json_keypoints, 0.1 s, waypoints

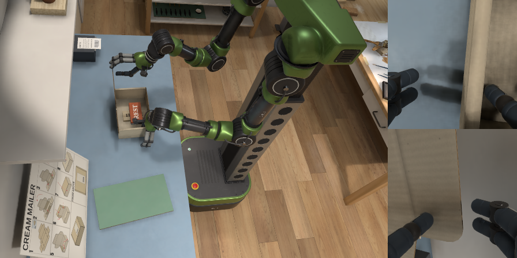R 606 -72 280, 93 5 -35, 35 2 94, 42, tips 0 -30 145, 12 29 146, -12 29 146. L 497 109 25, 26 11 -96, 5 -99 -10, 73, tips 0 45 146, 12 -45 146, -12 -46 147. Base. Camera 587 846 1313, -21 -50 -84, -98 14 17
{"right": {"points": [494.3, -77.9, 322.4, 595.6, -72.8, 251.2, 617.4, -71.4, 309.1], "thumb": [0.0, -29.7, 145.0], "index": [11.5, 29.0, 146.5], "middle": [-11.5, 29.5, 146.4]}, "left": {"points": [465.8, 95.8, 139.8, 499.1, 62.5, 20.1, 494.2, 154.8, 29.0], "thumb": [0.0, 44.7, 145.6], "index": [11.5, -44.7, 146.3], "middle": [-11.5, -45.9, 146.6]}, "base": [0.0, 0.0, 0.000]}

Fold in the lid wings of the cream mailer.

{"right": {"points": [503.1, -78.0, 319.8, 603.1, -73.2, 248.4, 624.0, -71.8, 298.0], "thumb": [0.0, -25.8, 145.3], "index": [11.5, 25.6, 146.0], "middle": [-11.5, 26.1, 145.9]}, "left": {"points": [464.1, 95.2, 135.8, 498.8, 59.2, 16.0, 493.7, 157.3, 25.8], "thumb": [0.0, 51.2, 145.9], "index": [11.5, -44.8, 146.3], "middle": [-11.5, -44.8, 146.5]}, "base": [0.0, -0.5, 0.000]}
